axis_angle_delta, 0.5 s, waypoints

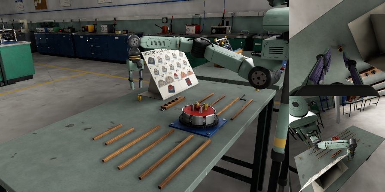R 842 208 91, 0 0 -100, -50 -87 0, 36. Base. Camera -47 1216 468, 60 -73 -31, -78 -63 -4

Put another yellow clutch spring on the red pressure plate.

position: -1.1 -0.9 -5.7
base: 0.0 0.0 0.0
